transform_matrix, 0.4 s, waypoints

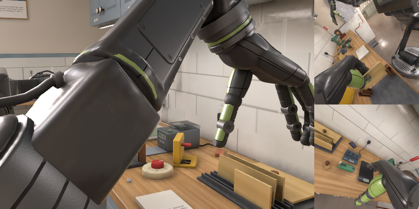R 395 -425 293, -1 0 -100, 97 -26 -1, 96, tips 15 -12 123, 21 106 124, 4 106 125, -13 107 122, -28 104 102. L 446 252 131, -4 -7 -100, 17 98 -8, 0, tips 15 -39 124, 21 -54 126, 4 -53 125, -13 -50 123, -27 -49 108. Base. Camera 91 -719 406, 44 88 -17, 89 -45 -1
right matrix: 0.256 0.967 -0.006 0.395 0.967 -0.256 0.000 -0.425 -0.001 -0.006 -1.000 0.293; gripper: 0.096; thumb: 0.015 -0.012 0.123; index: 0.021 0.106 0.124; middle: 0.004 0.106 0.125; ring: -0.013 0.107 0.122; little: -0.028 0.104 0.102
left matrix: -0.984 0.175 -0.041 0.446 0.177 0.982 -0.071 0.252 0.028 -0.077 -0.997 0.131; gripper: 0.000; thumb: 0.015 -0.039 0.124; index: 0.021 -0.054 0.126; middle: 0.004 -0.053 0.125; ring: -0.013 -0.050 0.123; little: -0.027 -0.049 0.108
base: 0.000 0.000 0.000

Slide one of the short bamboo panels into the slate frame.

right matrix: 0.256 0.967 -0.006 0.394 0.967 -0.256 0.001 -0.425 -0.001 -0.006 -1.000 0.293
left matrix: -0.984 0.176 -0.040 0.445 0.179 0.981 -0.071 0.252 0.027 -0.077 -0.997 0.120; thumb: 0.014 -0.069 0.109; index: 0.019 -0.031 0.114; middle: 0.005 -0.047 0.122; ring: -0.012 -0.045 0.121; little: -0.027 -0.048 0.108
